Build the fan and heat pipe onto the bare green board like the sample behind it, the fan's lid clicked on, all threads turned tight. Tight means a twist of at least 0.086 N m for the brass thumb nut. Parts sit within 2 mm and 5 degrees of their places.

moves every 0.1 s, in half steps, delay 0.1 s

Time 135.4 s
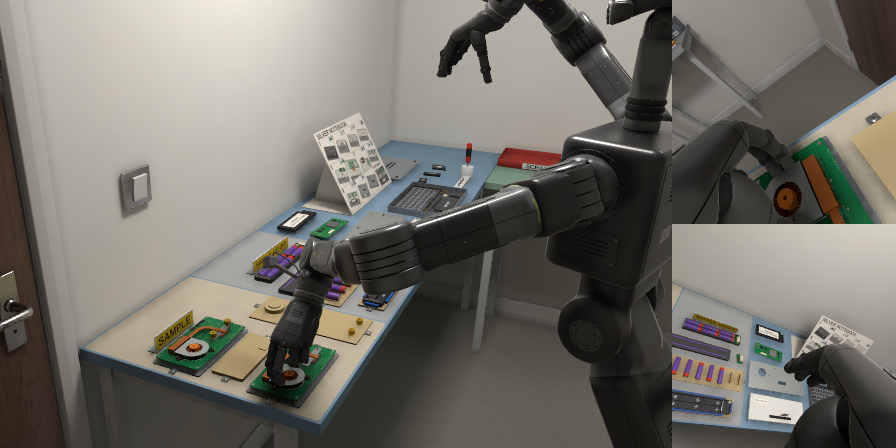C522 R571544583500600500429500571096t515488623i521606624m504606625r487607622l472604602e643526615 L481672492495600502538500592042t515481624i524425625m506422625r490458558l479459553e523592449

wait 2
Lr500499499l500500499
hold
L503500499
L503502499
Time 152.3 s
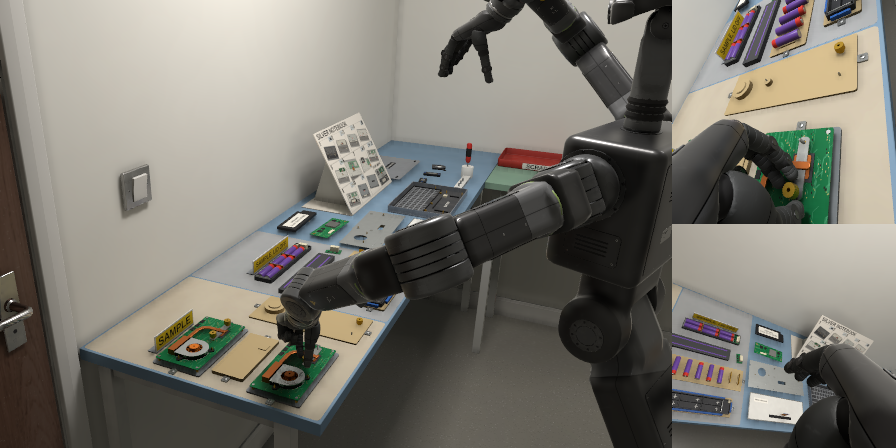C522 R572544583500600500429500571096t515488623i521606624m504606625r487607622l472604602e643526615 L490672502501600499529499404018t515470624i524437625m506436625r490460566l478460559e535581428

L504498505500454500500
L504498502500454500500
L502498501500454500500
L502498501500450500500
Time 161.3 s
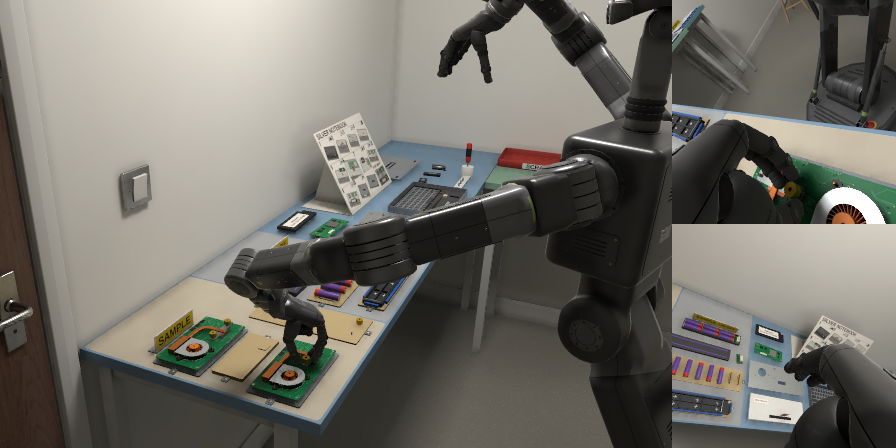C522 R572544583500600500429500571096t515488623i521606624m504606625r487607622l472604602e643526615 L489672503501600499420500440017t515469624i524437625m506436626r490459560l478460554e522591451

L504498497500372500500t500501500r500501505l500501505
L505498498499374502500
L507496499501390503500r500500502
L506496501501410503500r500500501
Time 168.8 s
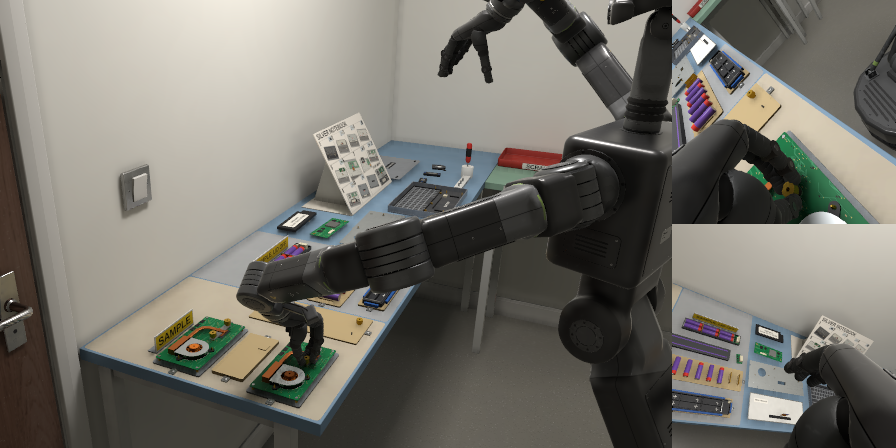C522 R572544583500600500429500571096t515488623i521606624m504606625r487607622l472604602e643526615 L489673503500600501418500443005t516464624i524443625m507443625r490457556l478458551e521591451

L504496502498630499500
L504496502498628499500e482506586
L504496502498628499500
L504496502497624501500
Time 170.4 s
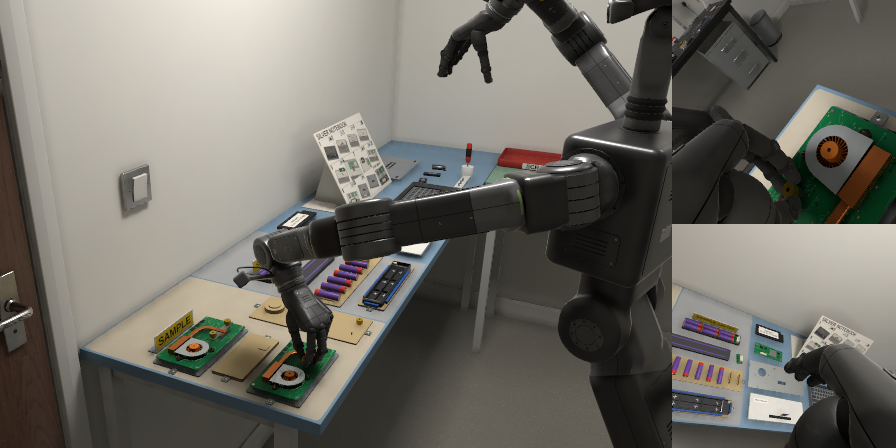C522 R572544583500600500429500571096t515488623i521606624m504606625r487607622l472604602e643526615 L490673503501600500426501567009t515465624i525442625m507441625r490457556l478458551e516591471

L501496498499408502500t500503500i500497500m500497499
L501498498499382502500i500497500e508506461
L502498496500374500500t500501500i500498500
L501496498500372500500t500501500i499498500m500499501r500502503l500502504
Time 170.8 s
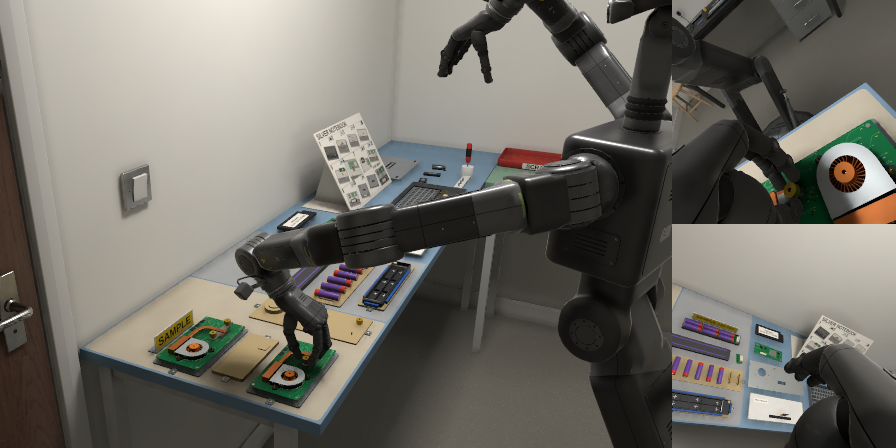C522 R571544583500600500429500571096t515488623i521606624m504606625r487607622l472604602e643526615 L489672503500600500400500502015t515468624i525438625m507438624r490457556l478458551e518592465

L502496496500372500500m500499501r500501503l500501503e523488408
L504496497500372500500r500502507l501502506
L505496498500372500500r500501503
L504496500499372502500t500501501r500500502l500500503
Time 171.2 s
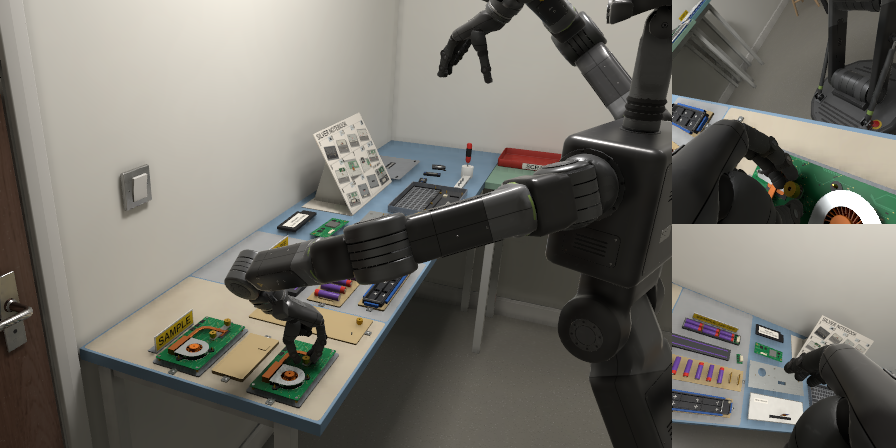C522 R572544583500600500429500571096t515488623i521606624m504606625r487607622l472604602e643526615 L489672503501600499424500435017t515469624i524437625m507437625r490459561l478460556e523589447

L504496500499372502500r500500502l500500502
L505496498501384503500
L505496498502406501500
L504498500501424503500r500500502l501500501
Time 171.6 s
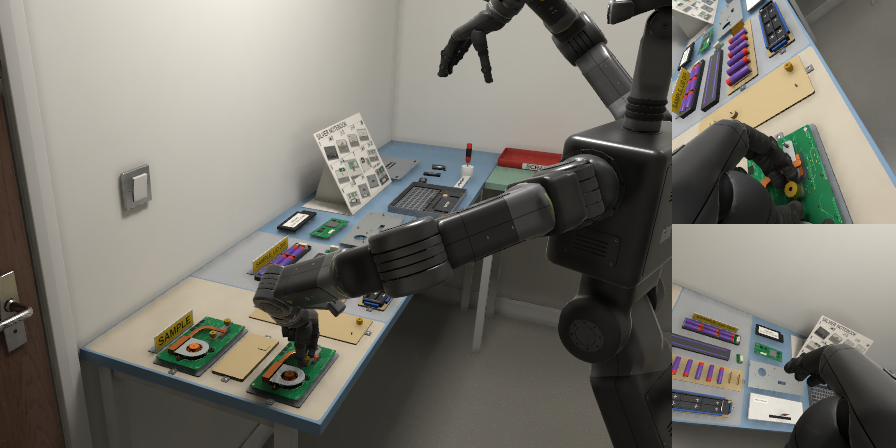C522 R572544583500600500429500571096t515488623i521606624m504606625r487607622l472604602e643526615 L489672502501600499492499400018t515470625i524437625m507437625r490459563l478461558e531583432

L504500500499432502500
L504498502499440502500
L505496503500446500500r500501501
L504496502502452501500
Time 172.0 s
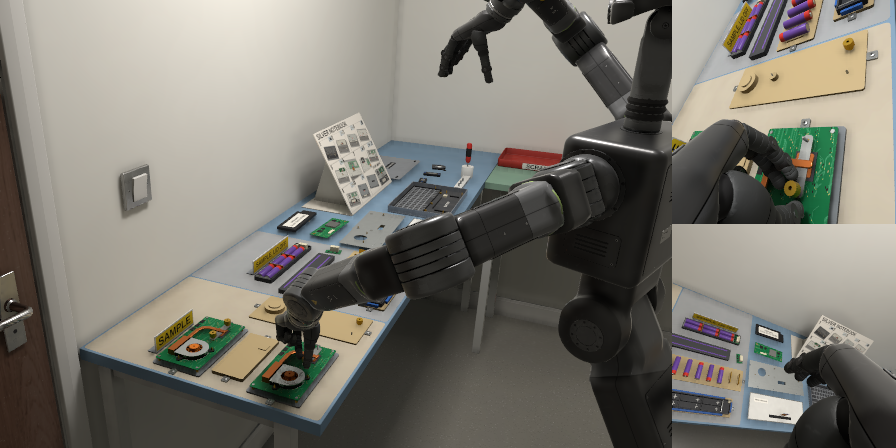C522 R572544583500600500429500571096t515488623i521606624m504606625r487607622l472604602e643526615 L490672502501600499534499406018t515470625i524437625m507437625r490459565l479461559e535581428

L504498502500454500500
L504498502500456500500
L504498502500452500500
L502498501500448500500
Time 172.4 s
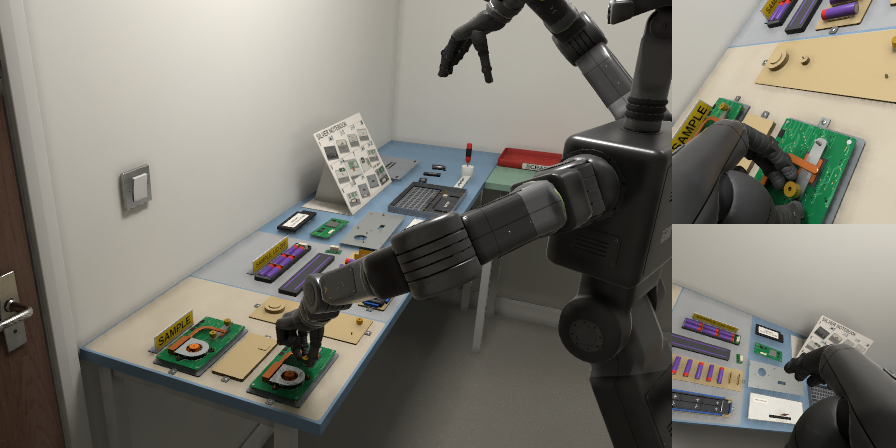C522 R572544583500600500429500571096t515488623i521606624m504606625r487607622l472604602e643526615 L490672502501600499560499420018t515470625i524437625m507437625r490460566l479461559e536580427

L502496501500442500500
L501496503500438500500
L501496503499434502500
L501498503499414502500
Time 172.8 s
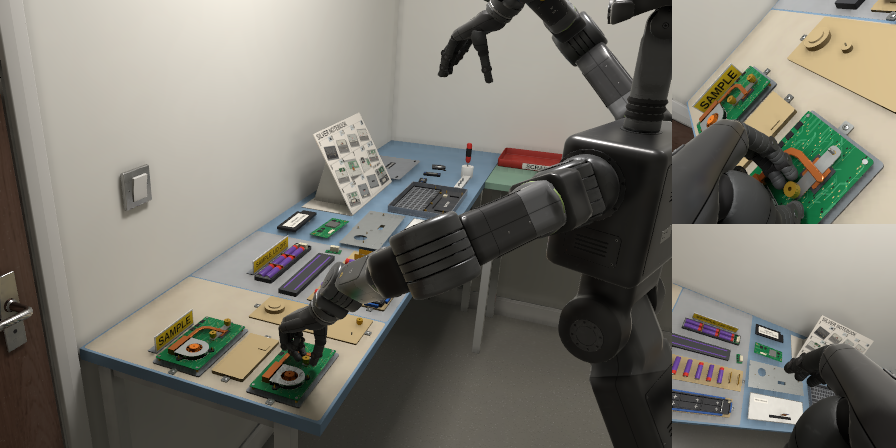C522 R572544583500600500429500571096t515488623i521606624m504606625r487607622l472604602e643526615 L490672502501600500585499447018t515470625i524437625m507437625r490460566l479461559e534582428

L501498503499392502500e460522551
L501498503499376502500
L500496504499370502500
L503498504498370499500
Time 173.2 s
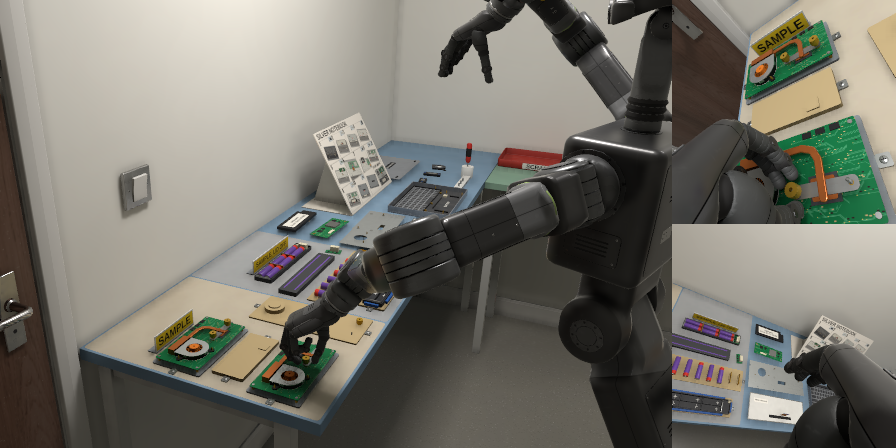C522 R572544583500600500429500571096t515488623i521606624m504606625r487607622l472604602e643526615 L490672502500600500599500513018t515470625i524437625m507437625r490460566l479461559e527587440

L503498504498370499500
L504498502498372499500
L504500502498372499500e475532587
L504500502499370497500
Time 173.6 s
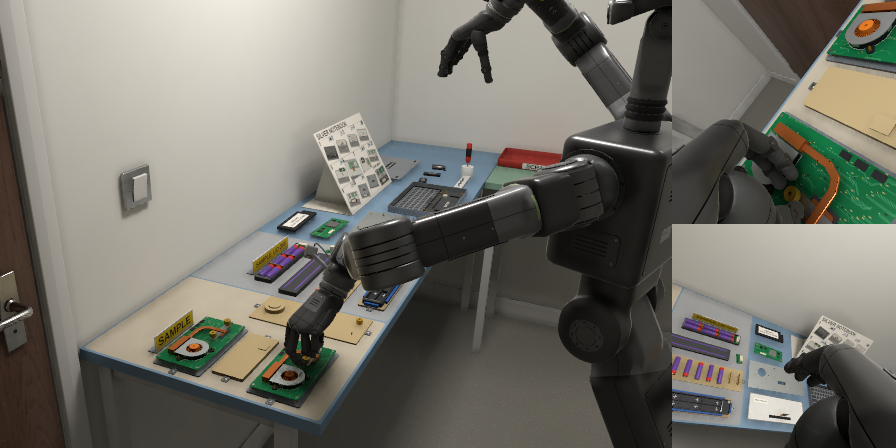C522 R572544583500600500429500571096t515488623i521606624m504606625r487607622l472604602e643526615 L490672503500600500557500582018t515470625i524437625m507437625r490460566l479461559e520594456

L503498504499376497500
L504500500498402499500
L504502500498434499500
L503502499500466500500
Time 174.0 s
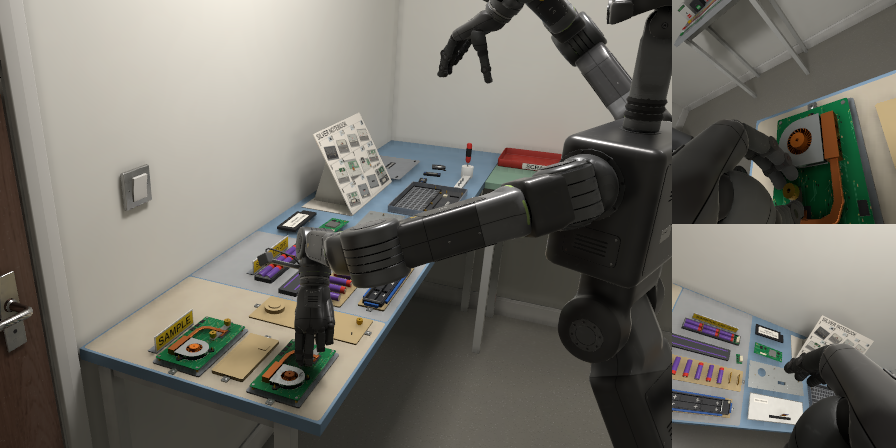C522 R571544583500600500429500571096t515488623i521606624m504606625r487607622l472604602e643526615 L490672503501600500488500599018t515470625i524437625m507437625r490460566l479461559e519598465

hold
hold
hold
hold
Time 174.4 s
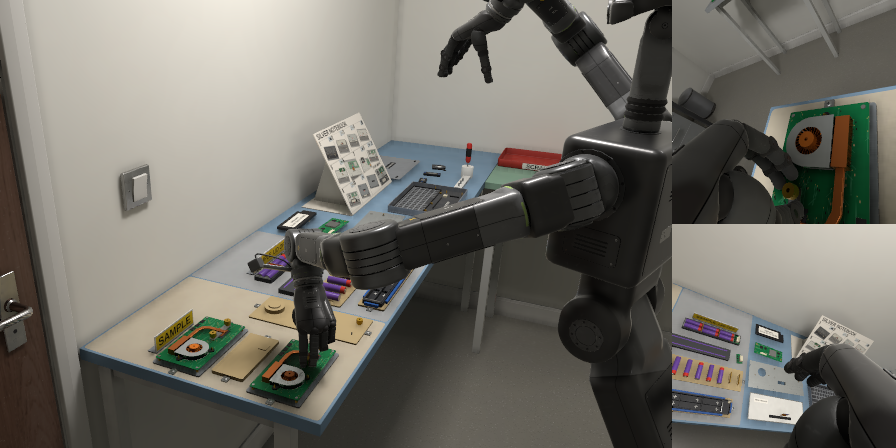C522 R572544583500600500429500571096t515488623i521606624m504606625r487607622l472604602e643526615 L490673503501600500478500598018t515470625i524437625m507437625r490460566l479461559e519598465

Lt500494500i500505500m500505500
hold
Lt500494500i500505500m500505500
Lt500494500i500505500m499500500
Lt501495498i500502499m499502499
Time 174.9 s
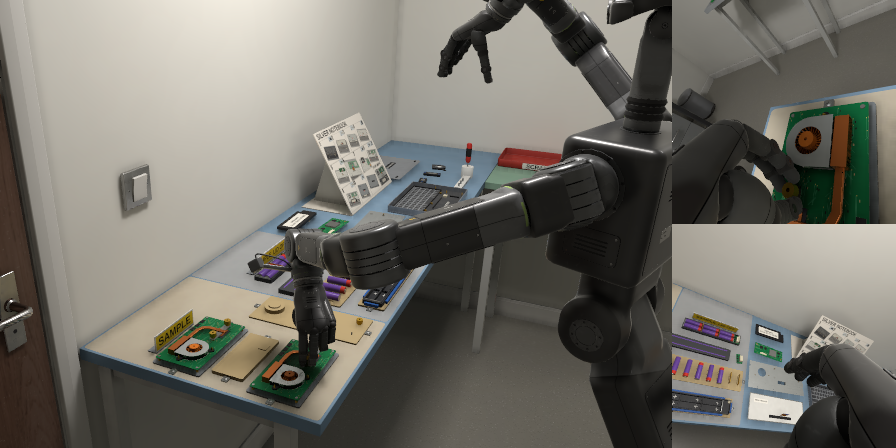C522 R572544583500600500429500571096t515488623i521606624m504606625r487607622l472604602e643526615 L490673503501600500478500598009t514465626i524441626m506441626r490460566l479461559e519598465

Lt501490497i499504499m499504498r500500498l500500499
Lt502488495i499505497m500506497r500500497l500500497
Lt501491497i499504498m500505498
L503498499500508500500t501490497i499505498m500505498r500500497
L503498499500524500500r500500497l501499498e498490495
L503498499500554500500l501499498
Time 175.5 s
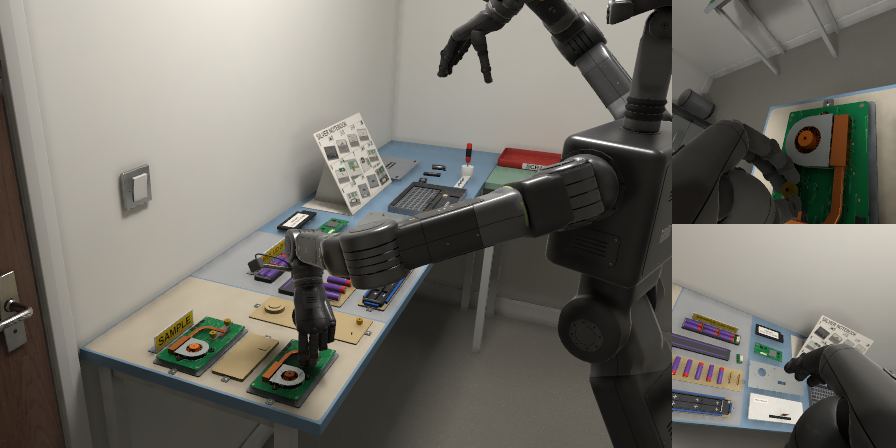C522 R572544583500600500429500571096t515488623i521606624m504606625r487607622l472604602e643526615 L490673503501600500481500598007t514464624i524442625m506442625r490460562l479461556e519598465

L503498499500588500500r500500497l501499498
L504498497502614501500t501489497i499505499l500500498
L504496497502624501500t500488496m500505498r500499497l500500498
L502496496502626501500t500487495i499506498l500500498e519466424
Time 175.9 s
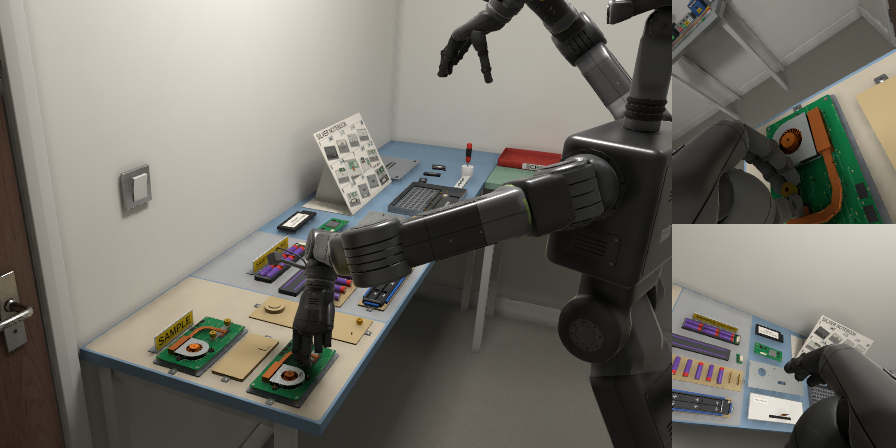C522 R572544583500600500429500571096t515488623i521606624m504606625r487607622l472604602e643526615 L490673503501600500538499592006t515463625i524442625m506443625r490460559l479460554e520594456

L502498496500626500500l500499498
L502498496502626501500r499499499
L501498498502628501500
L501496498502628501500
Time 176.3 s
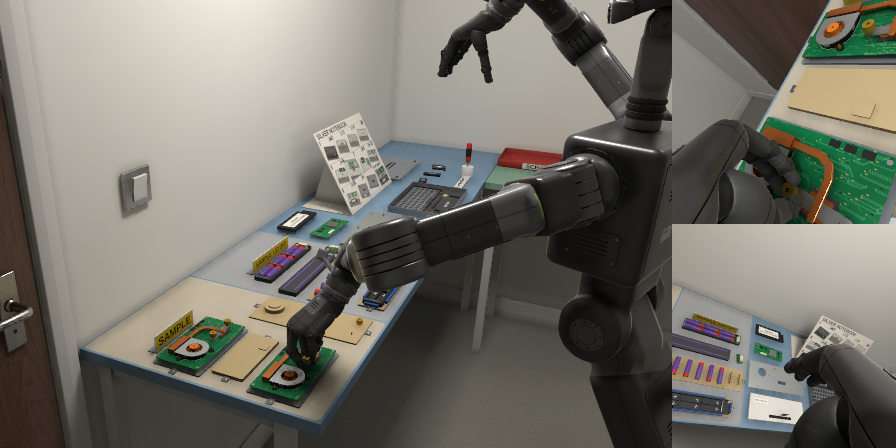C522 R572544583500600500429500571096t515488623i521606624m504606625r487607622l472604602e643526615 L490673503501600500594499535005t516463624i524443625m506443624r490459557l478459551e526588441

L499496497502628501500r500499499
L499496497502614501500
L499496497502592501500
L498498499502574501500
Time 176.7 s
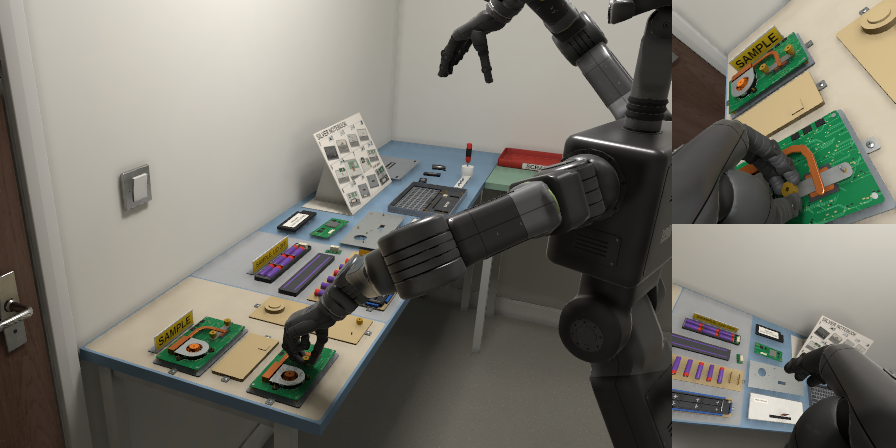C522 R572544583500600500429500571096t515488623i521606624m504606625r487607622l472604602e643526615 L490673502501600499591499459005t516463624i524442625m506443625r490458556l478459551e534582429

L500498500503564499500
L500498500501558498500t498488496r500499499
L500496500501552498500
L500498500500548500500
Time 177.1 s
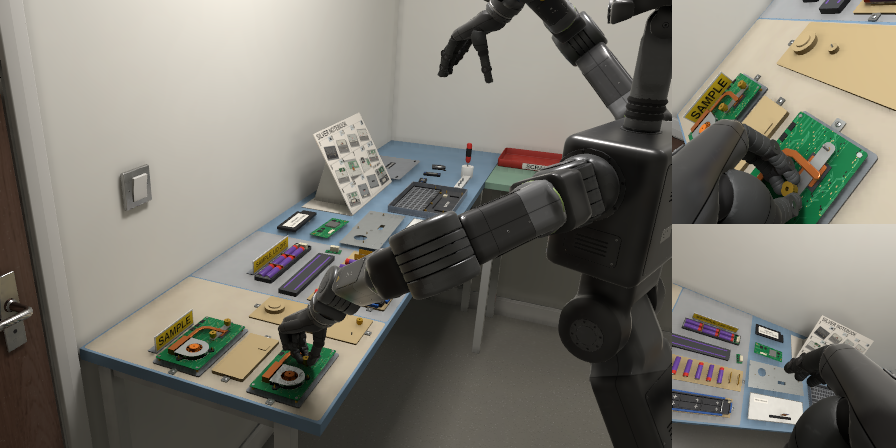C522 R572544583500600500429500571096t515488623i521606624m504606625r487607622l472604602e643526615 L490673502501600499567499426005t515463624i524442625m506443625r490457556l478459551e535581427

L500498500502546501500
L500498500502546501500
L499498502502546501500
L499498502500550500500
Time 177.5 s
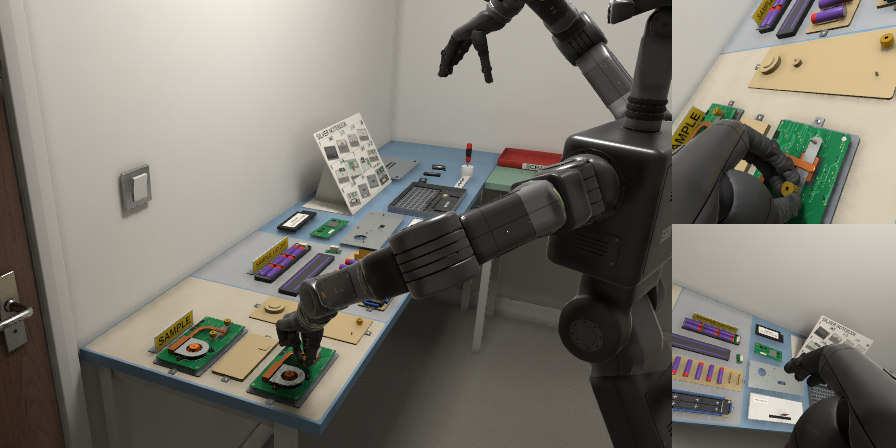C522 R572544583500600500429500571096t515488623i521606624m504606625r487607622l472604602e643526615 L490673502501600500539500408005t515463624i524442625m506443625r490457556l478459551e535581428

L499498502500558500500
L499498502500564500500
L501496503502570501500
L501496503500588500500e467518548
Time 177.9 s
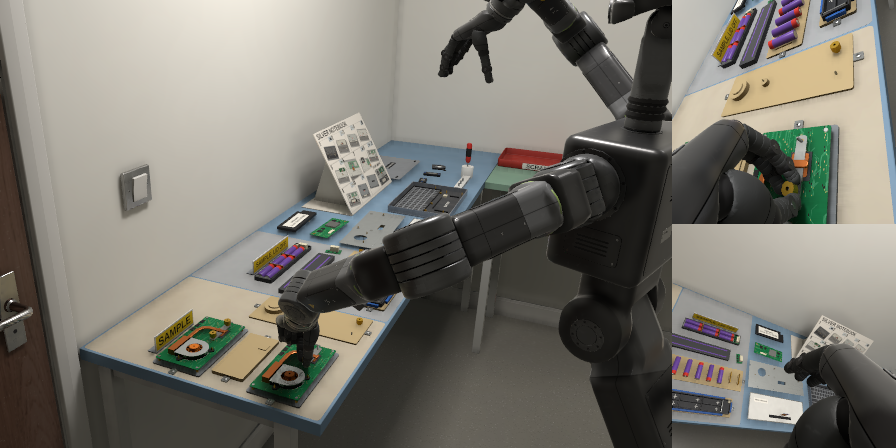C522 R572544583500600500429500571096t515488623i521606624m504606625r487607622l472604602e643526615 L490673502501600500507500400005t515463624i524442625m506443625r490457556l478459551e532583432

L501498503500608500500
L500496504500624500500
L503498504500628500500
L503498504500630500500e455530610
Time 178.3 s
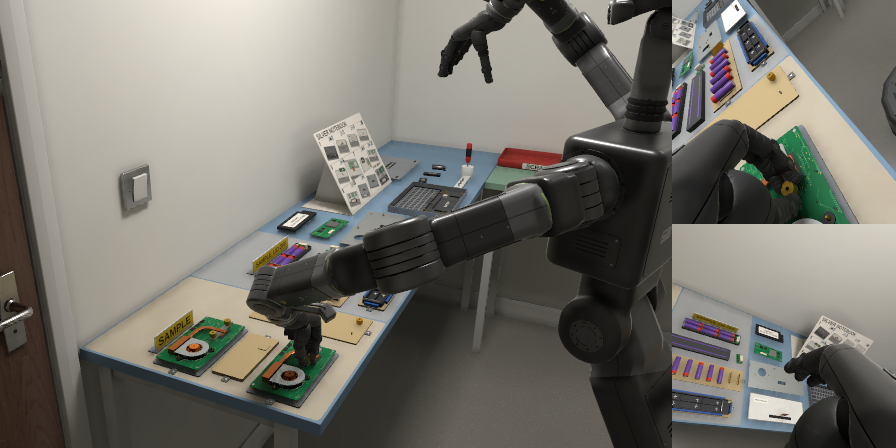C522 R572544583500600500429500571096t515488623i521606624m504606625r487607622l472604602e643527615 L489673502500600500433500425005t515463624i524442625m506443625r490457556l478459551e524589446

L503496504500628500500
L503496504498628499500
L505498503498630499500e478510593
L505496503498628499500
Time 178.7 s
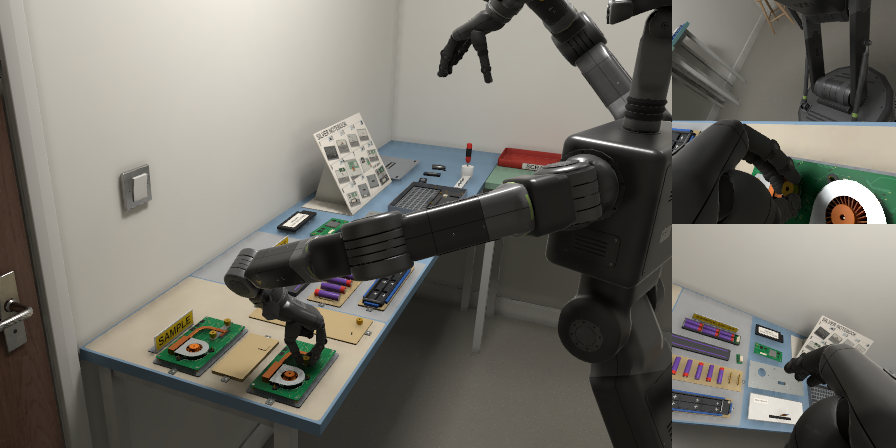C522 R571544583500600500429500571096t515488623i521606624m504606625r487607622l472604602e643526615 L489673503500600501401501487005t515463624i524442625m506443625r490457556l478459551e518592464

L505496503500628500500
L506496501499614502500e492488535
L504496500499592502500i498507497
L504496500497558501500
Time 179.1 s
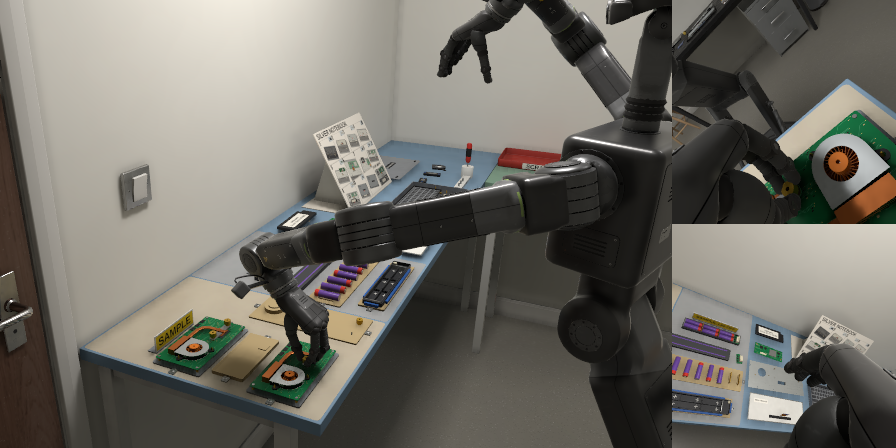C522 R571544583500600500429500571096t515488623i521606624m504606625r487607622l472604602e643526615 L490673503501600501420500560005t515463624i524442625m506443625r490457556l478459551e516590471

hold
hold
Lt498489496i499506498l500499500
Lt498491497m500504499
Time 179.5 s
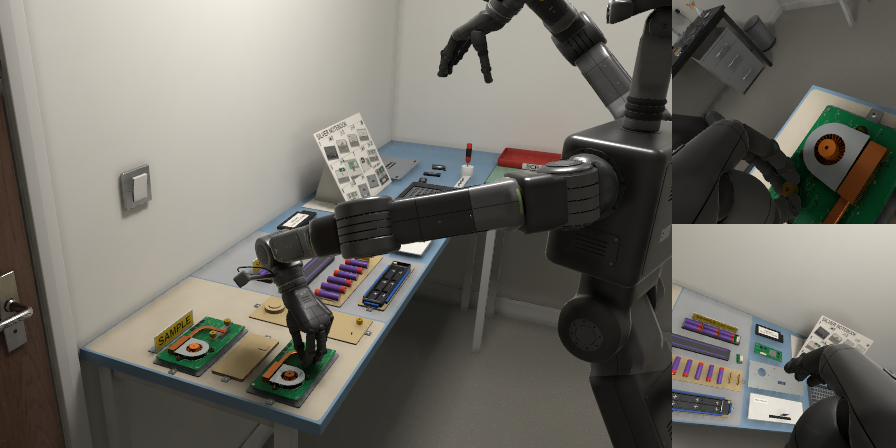C522 R571544583500600500429500571096t515488623i521606624m504606625r487607622l472604602e643526615 L490673503501600500432501573005t515463624i524442625m506443625r490457556l478459551e516590472

L504496500500498500500t499495498i499503499m500502499
L503494499500492500500t500499500i499500500m500501500l500501500
L503494499500480500500t501501500i500499500m500499500
L503492499499468502500t500501500i500498500m500498500
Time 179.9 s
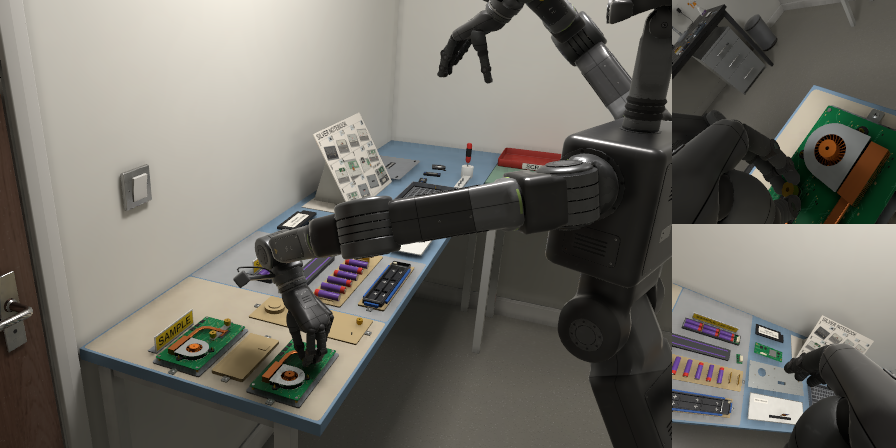C522 R572544583500600500429500571096t515488623i521606624m504606625r487607622l472604602e643526615 L490673503501600500430501571007t514464624i524442625m506442625r490457555l478458551e516590472

L503494499499448502500t500501500i500498500m500498500
L503494499500416500500t500502500i500497500m500497500
L501498498500390500500t500503500i500497500m500497500e507508467
L499498497500378500500i500498500
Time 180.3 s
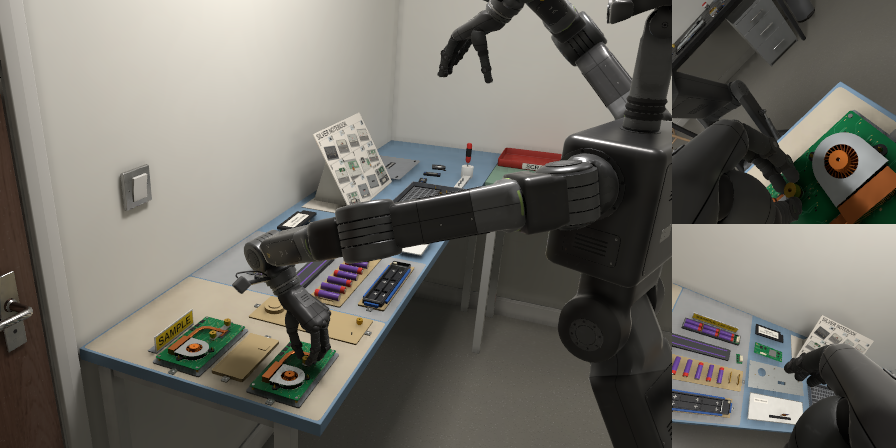C522 R572544583500600500429500571096t515488623i521606624m504606625r487607622l472604602e643526615 L490672503501600500407501537013t514467625i524439625m506439625r490457555l478459551e517592469

L501498498499376502500t501502500i500501500r500501502l501500501
L502496496499374502500i500501500m500499500r500501504
L504496497499374502500i500499500l501501505e526482403
L504496497500374500500t500501500m500499500r500502506l500501503
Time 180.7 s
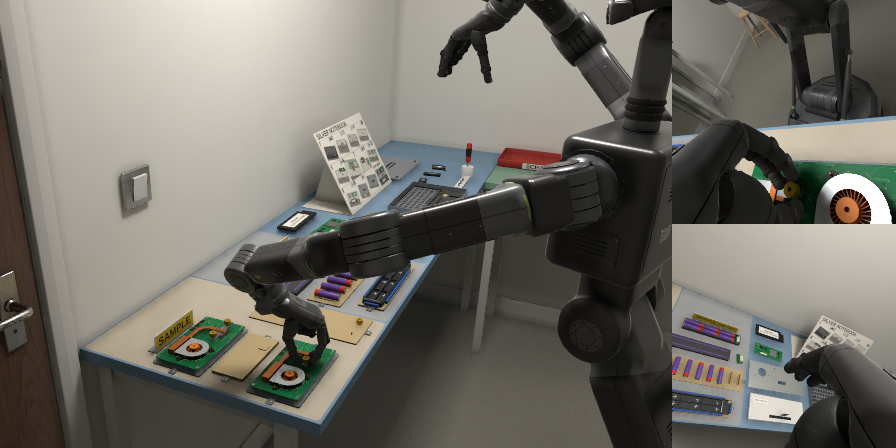C522 R572544583500600500429500571096t515488623i521606624m504606625r487607622l472604602e643526615 L489673503501600499413500450016t515469624i524438625m506437625r490458559l478459553e521591454

L503496499502374501500r500501504l500501506
L504496497502374501500r500500504l500501504
L505496498501382503500r500500503l501501504
L505496498501398503500
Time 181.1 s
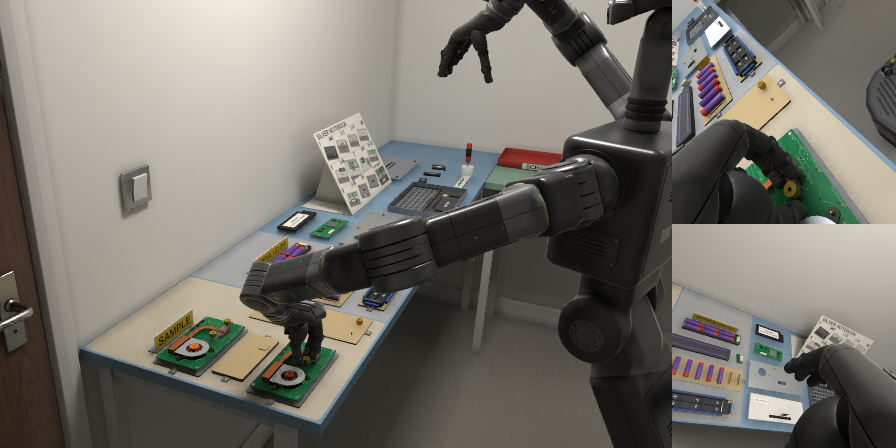C522 R572544583500600500429500571096t515488623i521606624m504606625r487607622l472604602e643527615 L489673502501600499467500405018t515470624i524437625m506437625r490459563l478461558e529585436

L504498500499412502500r500500502
L504498500500424500500r500500501
L504496502500436500500
L504496502500446500500
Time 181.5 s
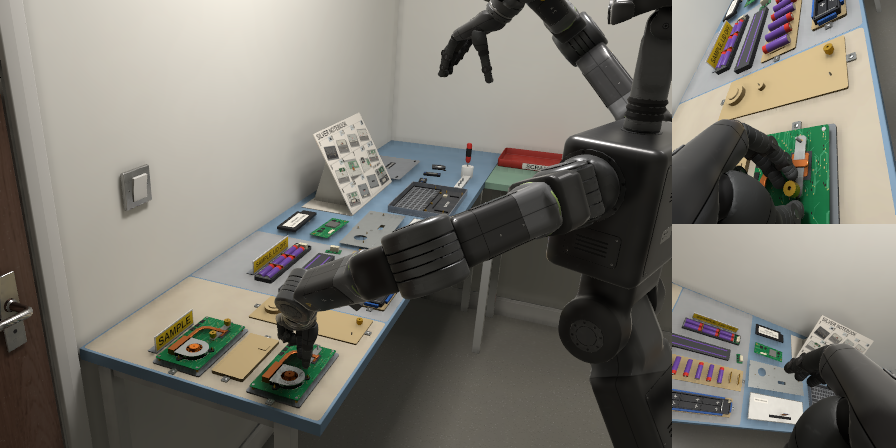C522 R572544583500600500429500571096t515488623i521606624m504606625r487607622l472604602e643527615 L490673502501600499527499404018t515470624i524437625m506437625r490459566l479461559e534582428

L503496504500454500500
L503498504500456500500
L504498502500454500500
L503498499500452500500
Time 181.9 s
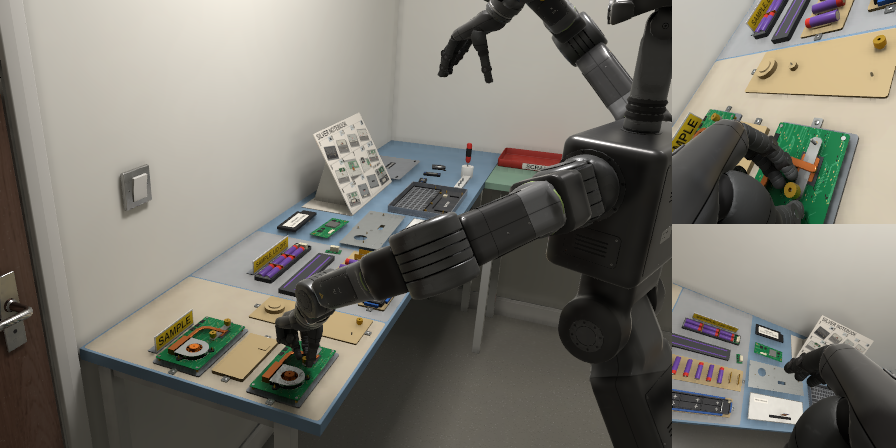C522 R572544583500600500429500571096t515488623i521606624m504606625r487607622l472604602e643527615 L490673502501600499550499414018t515470624i524437625m506437625r490459566l479461559e535581427

L502496501499450502500
L502498501499448502500
L501498503499446502500
L501498503500444500500
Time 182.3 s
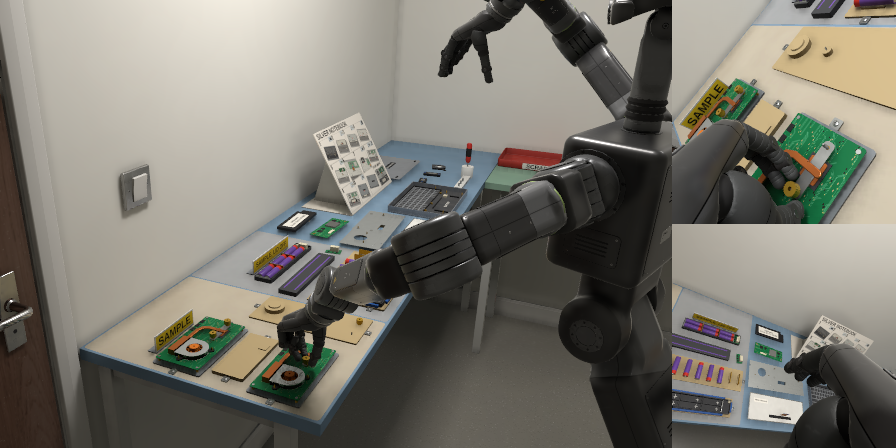C522 R572544583500600500429500571096t515488623i521606624m504606625r487607622l472604602e643526615 L490673502501600499575499434018t515470624i524437625m506437625r490459566l479461559e535581427

L501496503500426500500
L501498503500402500500e469520540
L503498504499382502500
L500496504499376502500
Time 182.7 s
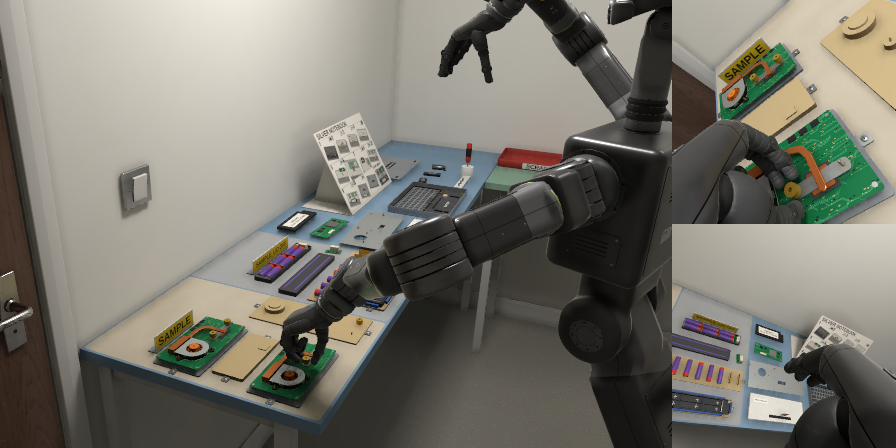C522 R572544583500600500429500571096t515488623i521606624m504606625r487607622l472604602e643526615 L490673502502600500598498480018t515470624i524437625m506437625r490459566l479461559e530584433

L503498504497372501500e450534591
L504500502498372499500
L504498502498374499500
L504498502498374499500e471530587
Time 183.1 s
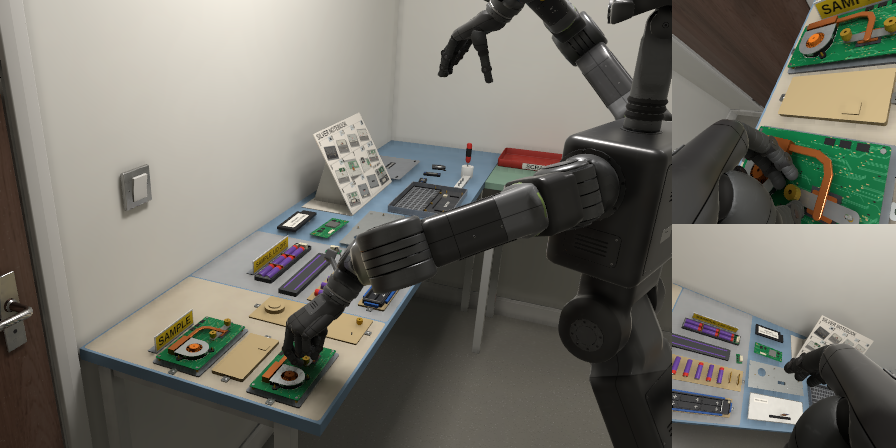C522 R572544583500600500429500571096t515488623i521606624m504606625r487607622l472604602e643526615 L490672503500600501582499558018t515470624i524437625m506437625r490459566l479461559e522591449

L504498502496372498500
L504498502496374498500
L504500502499398497500
L502504501498428499500
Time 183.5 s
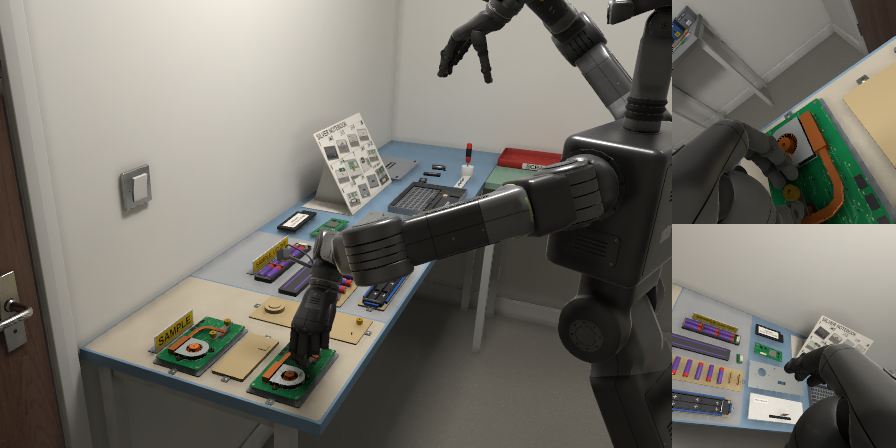C522 R572544583500600500429500571096t515488623i521606624m504606625r487607622l472604602e643526615 L490672503500600500514500599018t515470624i524437625m506437625r490459566l479461559e519596463

L503502499500462500500
L504500500500484500500
hold
hold
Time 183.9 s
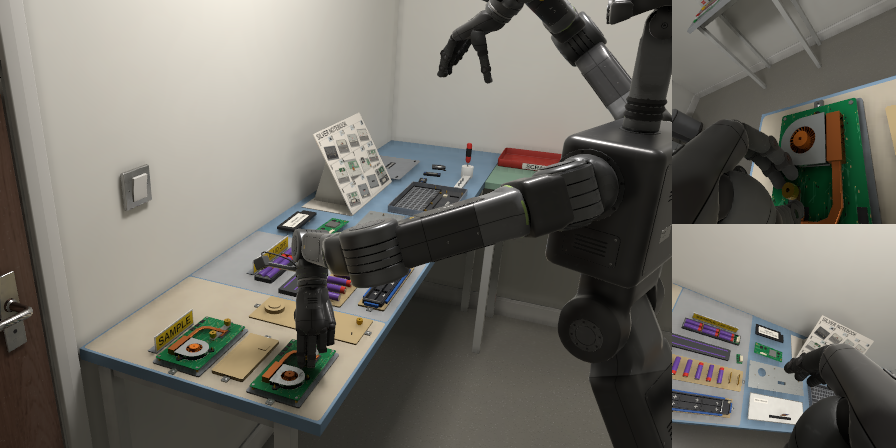C522 R572544583500600500429500571096t515488623i521606624m504606625r487607622l472604602e643526615 L490673503501600500490500599018t515470624i524437625m506437625r490459566l479461559e519597465

hold
Lt500495500i500504500m500504500
Lm500505500
Lt500495500i500504500m500505500
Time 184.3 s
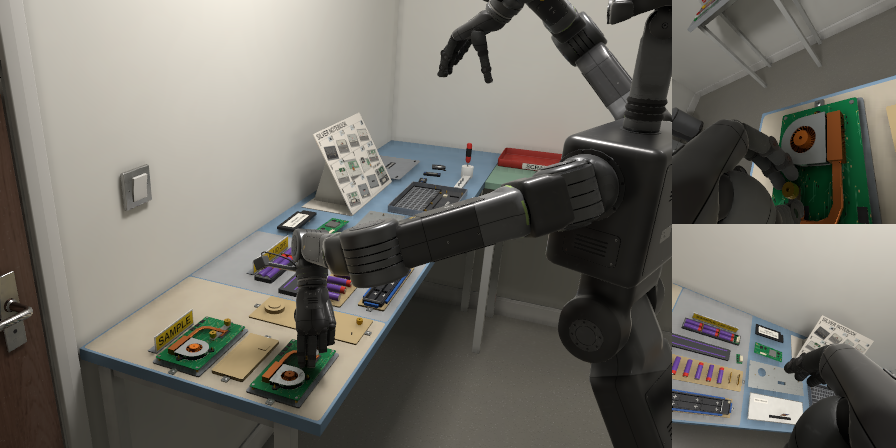C522 R572544583500600500429500571096t515488623i521606624m504606625r487607622l472604602e643526615 L490673503501600500490500599012t515467625i524439625m506440625r490459566l479461559e519597465

Lt500495500i500504500m500505500
Lt500497500i500505500m500505500
Lt500495498i499502499m500502498
Lt501488495i499504498m500505497r500500498l500500498
Lt502481492i498507496m499508495r500500497
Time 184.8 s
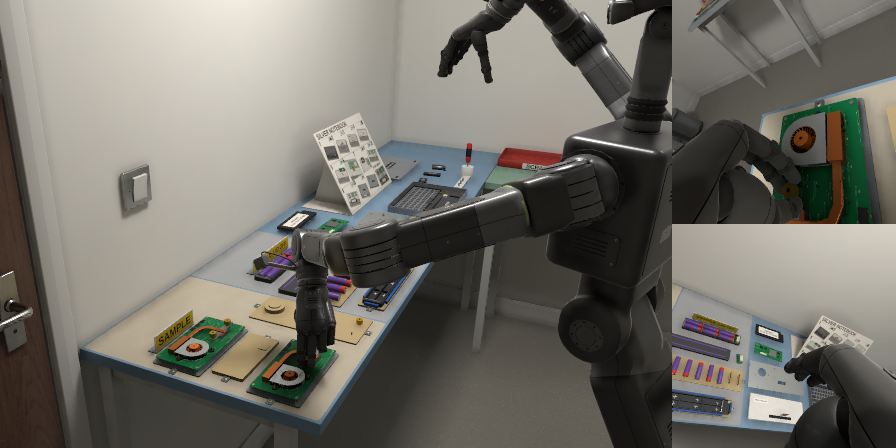C522 R572544583500600500429500571096t515488623i521606624m504606625r487607622l472604602e643526615 L490673503501600500490500600008t515465625i524441625m506442625r490459566l479461559e519597465

L503498499500506500500l501500497
L501496498500520500500t502483494i498508497r500500497e498490495
L502496496500546500500r500500497l501499497
L502496496500582500500
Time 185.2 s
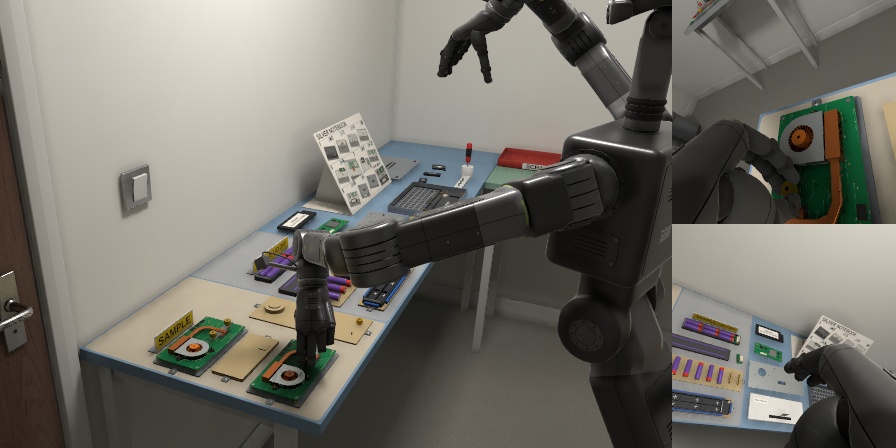C522 R572544583500600500429500571096t515488623i521606624m504606625r487607622l472604602e643526615 L490673503501600500498500600005t515462624i523442624m505443625r490459562l479461556e519596464

L504496497502610501500r500500497l500500498
L502496496502624501500l500500498
L502496496502630501500t500483494r499499497l500500498e522464419
L502496496500630500500
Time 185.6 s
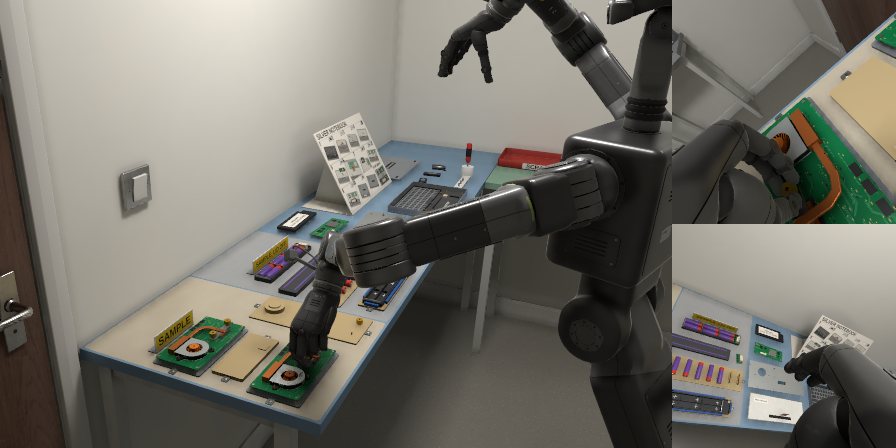C522 R572544583500600500429500571096t515488623i521606624m504606625r487607622l472604602e643526615 L490673503501600500562499578004t516463624i523442624m505444624r491460559l479460553e522592452

L501496498502630501500
L499496497502630501500i499507498m501505498r500499498l500499499
L499496497502626501500
L499496497501620503500
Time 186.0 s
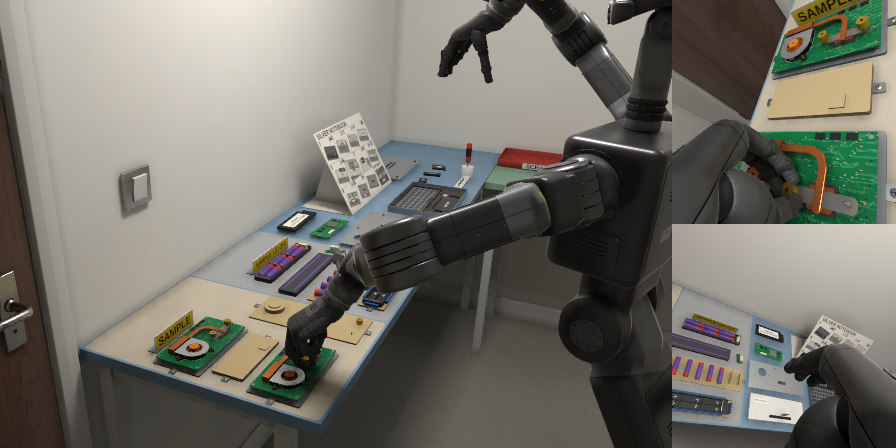C522 R572544583500600500429500571096t515488623i521606624m504606625r487607622l472604602e643526615 L490673503502600500600498497005t516463624i523442625m506444624r490458556l478459552e529585435

L500496500502612501500t499483493r500499499l500499499
L500496500502590501500
L500496500502568501500
L499496502502552501500
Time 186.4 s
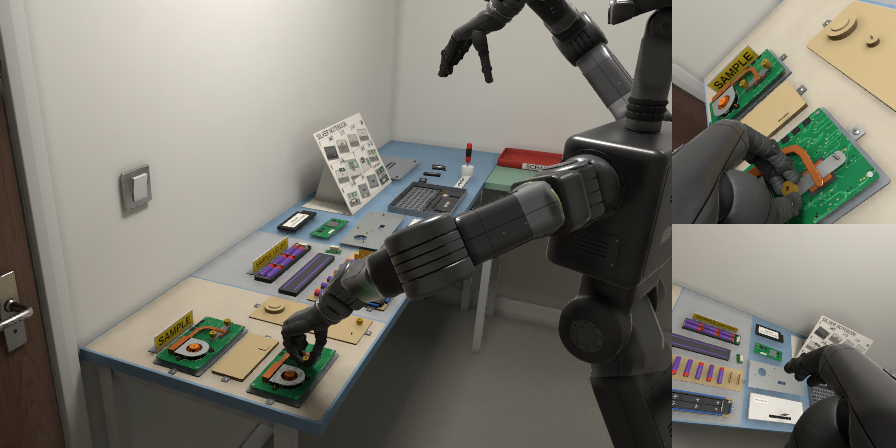C522 R572544583500600500429500571096t515488623i521606624m504606625r487607622l472604602e643526615 L490673502501600499583498444005t516462624i524441625m507443625r490457556l478458551e535581428

L499496502502548501500
L500496500500548500500
L500496500500546500500t498484494m499507497
L499498502500544500500
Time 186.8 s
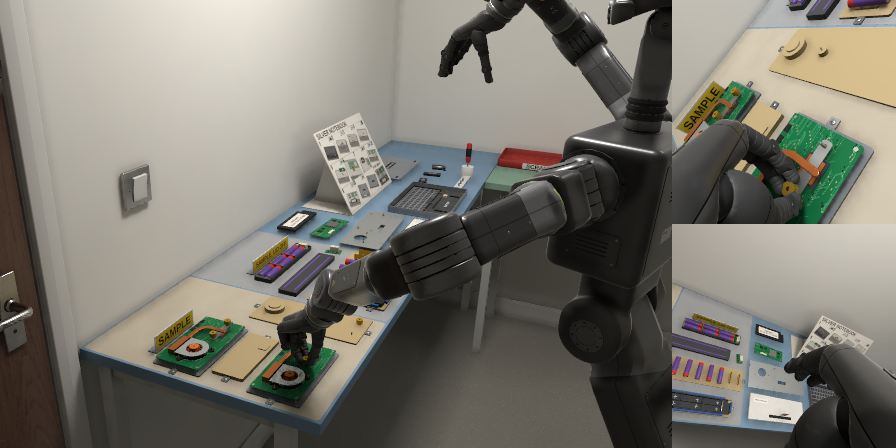C522 R572544583500600500429500571096t515488623i521606624m504606625r487607622l472604602e643527615 L490673502501600499561499421005t516462624i524441625m507443625r490457556l478458551e535581427

L499498502502544501500
L499496502502544501500
L499496502500546500500
L501496503500546500500
